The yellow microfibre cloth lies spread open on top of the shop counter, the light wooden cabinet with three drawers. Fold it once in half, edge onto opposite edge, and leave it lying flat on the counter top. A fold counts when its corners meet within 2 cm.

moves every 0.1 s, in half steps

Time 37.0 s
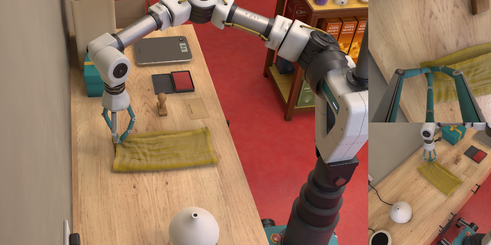C543 R460777523500600500581500441004t500493700i507505701m493506700e522690585

R492480507i480488490
R494480506m520487491
hold
hold
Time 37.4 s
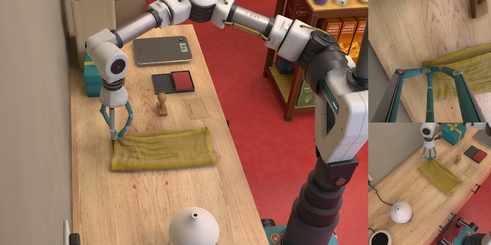C543 R459774524500600500581500441004t500493700i507505701m493506700e522689586

hold
hold
R503486498
R505474497
R506466494
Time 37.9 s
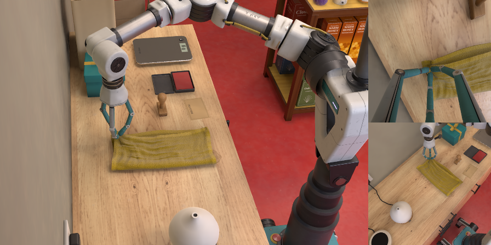C543 R459773524500600500581500441004t500493700i507505701m493506700e523688586

R508466493e503484496
R506476494
R505486497
hold
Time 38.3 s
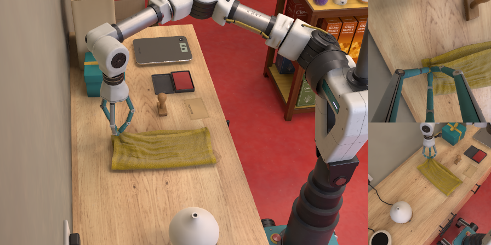C543 R459769523500600500581500441004t500493700i507505701m493506700e523686585

hold
R500492504
R497486511
R494484515
R493484516
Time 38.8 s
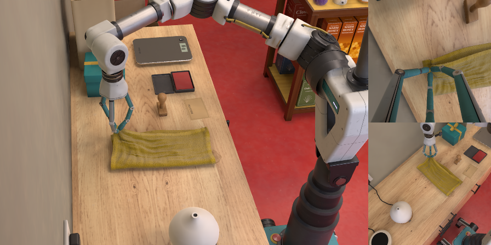C543 R459767525500600500581500441004t500493700i507505701m493506700e523685586

R497488511
R498492505
hold
hold
hold
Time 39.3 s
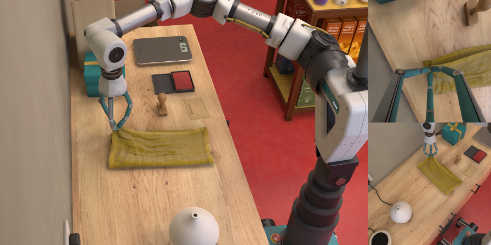C543 R458766526500600500581500441004t500493700i507505701m493506700e524685587

hold
R499508503485500494500
R495516507473500488500
R490526515460500481500
R488530516454500480500
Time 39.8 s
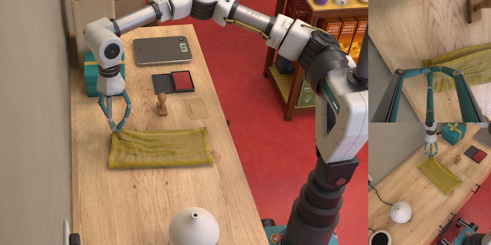C543 R457769526506599489580489441004t500493700i507505701m493506700e524690590

R490530515453500481500
R489530513453500481500
R491530512455500481500t500515494
R491530512458500482500
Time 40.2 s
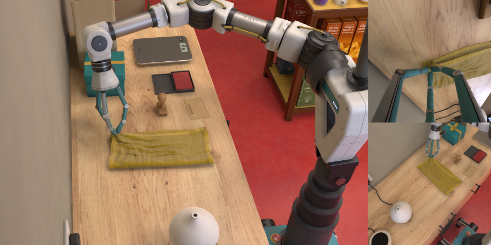C543 R456773527516593466578468447004t500494699i507505701m493506700e524703595

R495522507470500487500
hold
hold
hold
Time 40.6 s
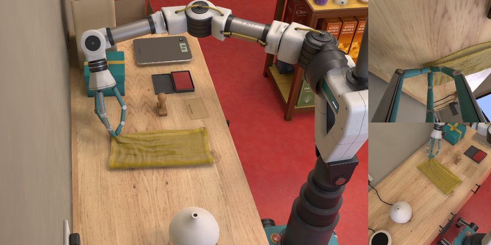C543 R455776528522585452575454453003t500494699i507505701m493506700e524709595

hold
hold
Rt500512495i483489492m517488492
Rt500500498i495496496m505495496
Rt500487500i509504499m491503499
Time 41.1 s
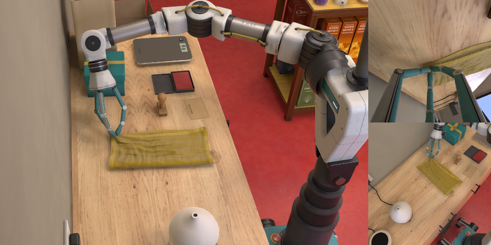C543 R455776527522585452575454453005t500492699i508504700m492506700e524709595

Rt500484500i513507499m486506499
Rt500484501i514508500m485507500
Rt500493500i507504500m493504500
Rt500499500
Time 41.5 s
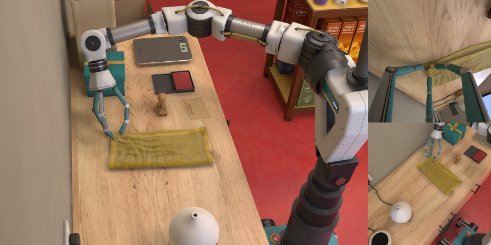C543 R455776527522585452575454453036t500476699i521512699m479512699e524709595

hold
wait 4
R501484502
R499468507
R498444513503500501500
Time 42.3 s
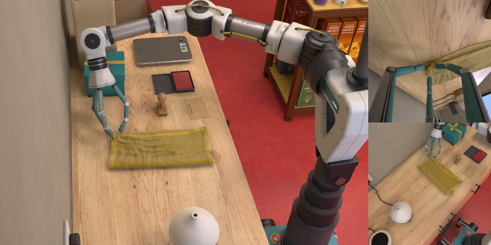C543 R455773528522585452575454453036t500476699i521512699m479512699e524709595

R501430513506500503500
R511432503518500508500
R522446490528500514500
R530460481538500518500
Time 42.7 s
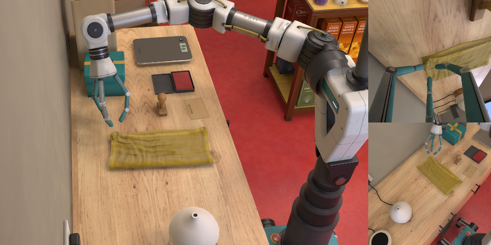C543 R456764529518590461577463449036t500476699i521512699m479512699e525701596

R534470474540500519500e509432495
R536478473542500518500e504430482
R535480472542500518500e504434475
R534482474539500517500
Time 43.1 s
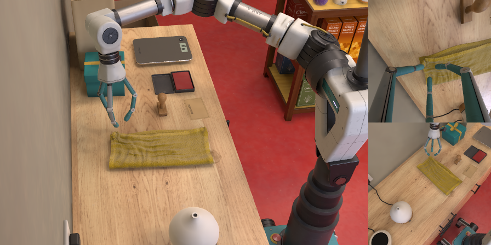C543 R460761527508598483580484442036t500476699i521512699m479512699e526689595

R530484476535500517500
R524486482528500514500
R520490487521500509500
R511492491514500504500
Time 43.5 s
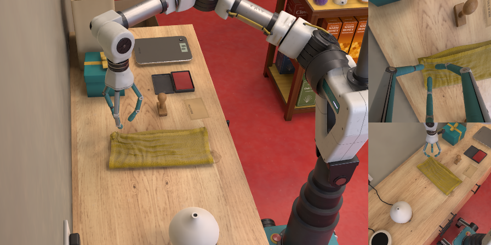C543 R463760525500600498581499441036t500476699i521512699m479512699e526682591

R507496496
hold
hold
hold
R498506497t500504500i496498500m503498500
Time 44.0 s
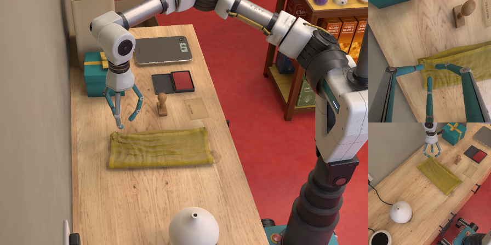C543 R464760525500600500581500441036t500476699i521512699m479512699e526681589

R495516496
R493524495t500504500m503498500
R491526496t500504500i496498500m503498500
R491526496t500504500m503498500
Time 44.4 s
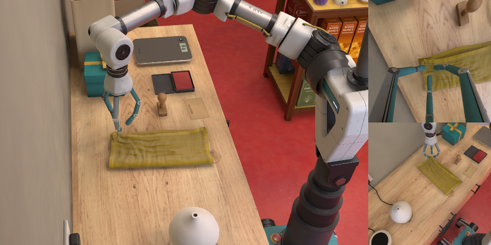C543 R462764525501600500581500441024t500482699i516509699m483510699e525683588

R489526497t500504500i496498500m503498500
R489528497t500504500i496498500m503498500
R489528497t500504500m503498500
R490528499t500504500i497498500m503498500
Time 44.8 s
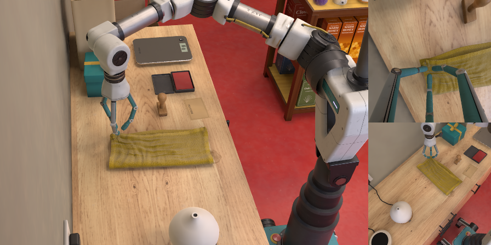C543 R460768524500600500581500441015t500487699i511507699m487507699e524686587

R491526500t500504500i497498500m503498500
R490526503t500504500i497498500m503498500
R491526505t500504500i497498500m503499500
R490526506t500504500i497498500m503499500
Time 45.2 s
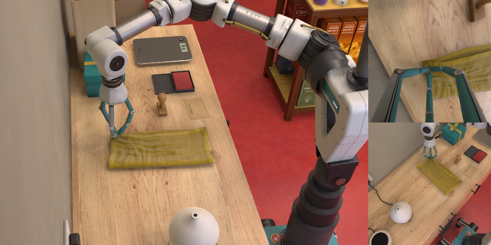C543 R458773525500600500581500441005t500493699i508504699m491505699e523688586

R488524507t500504500i497498500m503498500
R486522508t500504500i496498500m503498500
R486520508t500504500i496498500m503498500
Rt500505500i496497500m503498500
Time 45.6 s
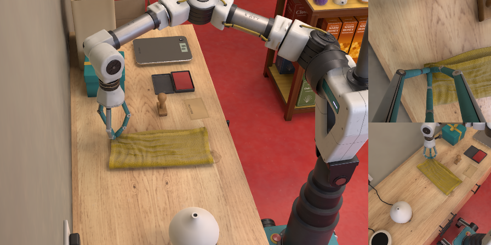C543 R456777527501600500581500441000t500496700i505504700m493504699e522691585

Rt500506500i495496500m504498501
Ri494496499m504497500
Ri493495499m506496500
R502500499m507495498
Rm507495498
R502494499t500509496i490493495m509494496
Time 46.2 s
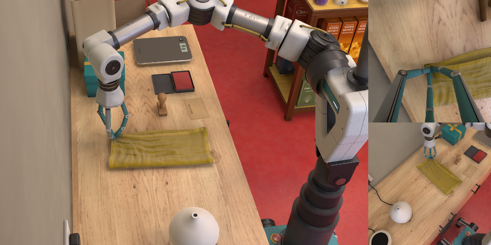C543 R455778527500600500581500441000t500496701i504504702m495504701e522691585

R502482499t500514494i485490492m514491493
R508464498t500517493i481487490m518489491
R517444497
R531432494
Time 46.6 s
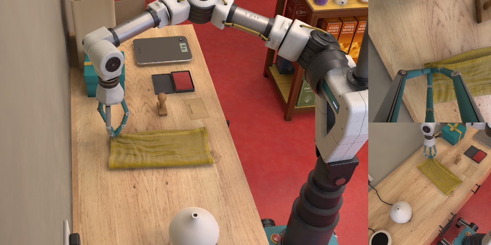C543 R456774527500600500581500441000t500497701i504504701m495504701e522689586

R550430491
R562436488
R565442489t500500499i498497498m503498499e524464530
R559452490
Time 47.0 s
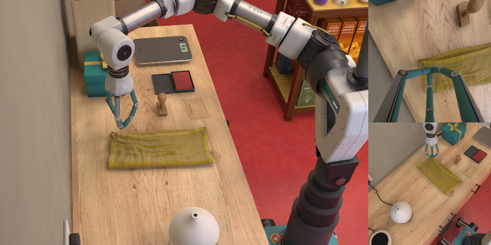C543 R463764526500600500581500441000t500497701i504504701m495504701e526683590

R548464492i498497498
R533476493t500504498i495496497m506496497
R519484496t500505498i494495497m507496497
Rt500506498i493495497
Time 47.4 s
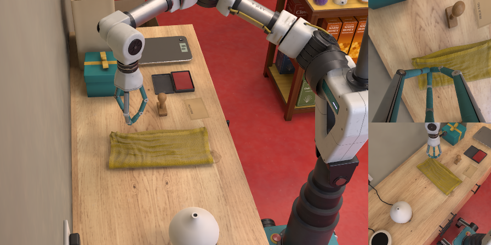C543 R470759525500600500581500441000t500495700i505503700m495503701e528680593

Rt500507498i492495497m508495497
hold
Rt500506498i493495497m508496497
Rt500505498m507496497
hold
hold
Ri493496497
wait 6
R513492499500498500500t500504498i494496497m506497497
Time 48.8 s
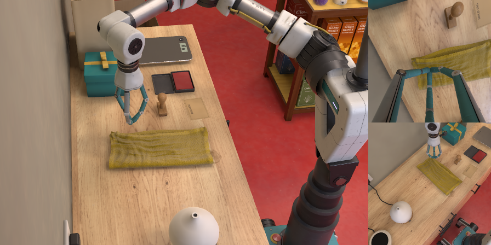C543 R470758525500600500581500441000t500495700i505504701m495503701e528680593

R527486499500496500500t500493499i504502499m496503499
R545474498500492500500t500478500i519511500m481512500
R563466497500490500500t500478500i526515500m474516500
R576460497500488500500t500477500
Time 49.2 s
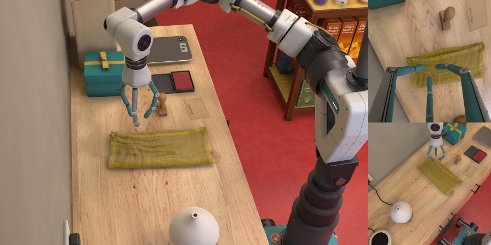C543 R477755525500600500583500444045t500473700i525515700m474516700e530678596

R586456498500488500500
R592452497500486500500m497501499
R593452499500486500500t500499500e531478535
R586454498500486500500m500499500e531474531
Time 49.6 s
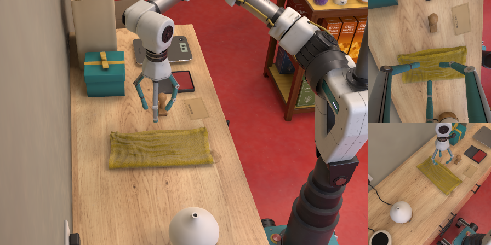C543 R491747525499600500587501451060t500463700i531519700m468519699e535674602

R577460498500488500500e526480527
R561468498
R545476498501494497500
R529486498501496497500
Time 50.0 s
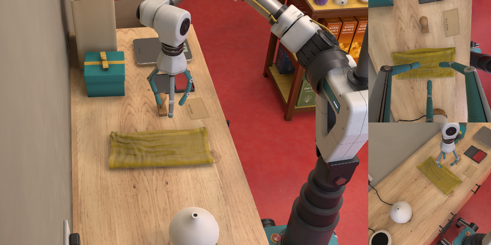C543 R501743525500600500589500455060t500464700i531519700m468518700e539671605

hold
hold
R503496498
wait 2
R490504499t500505500i495497500m505497500
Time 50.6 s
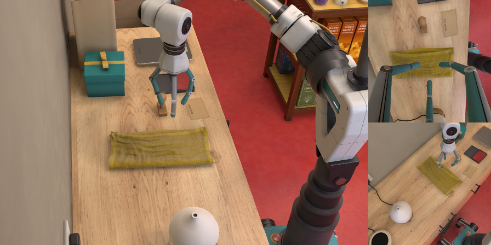C543 R502742525500600500590500456060t500464700i531519700m468518700e539671605

R475514500
R459524500500502500500t500505500i495496500m505497500
R448532501500504500500t500505500i495496500m505497500
R444534502t500505500i495497500m505497500
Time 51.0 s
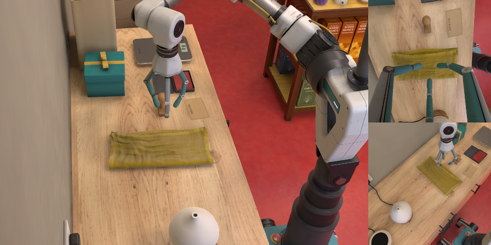C543 R496745525501600500589499455046t500470700i525514700m475515700e537673604

R442536503501504502500t500505500i494497500m505497500
R442536503t500505500i494497500m505497500
R442536503501504502500t500505500i495497500m505497500
R441536501t500505500i495497500m505497500
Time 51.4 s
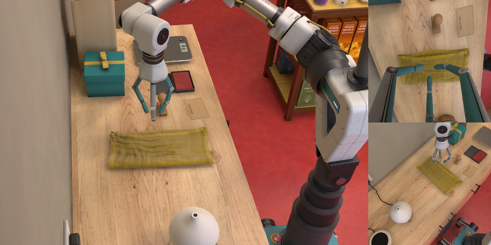C543 R486752526501600500588500453031t500477700i518510700m481511700e533676601

R439534502499504503500t500505500i495497500m505497500
R439534502t500505500i495497500m505497500e480518477
R440534504500504500500t500505500i495497500m505497500
R442536503500504500500t500505500i495497500m505497500
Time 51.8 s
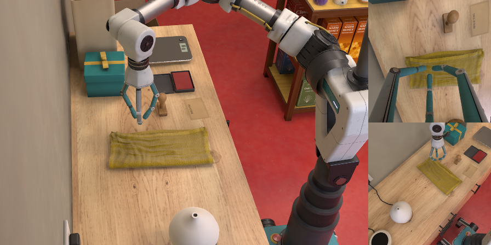C543 R476758526500600500588500452017t500484700i512507700m487507700e530679597

R442536503t500505500i495497500m505497500
R441536501499504503500t500505500i495497500m505497500
R442534503t500505500i495497500m505497500
R442536503501504502500t500505500i495497500m505497500
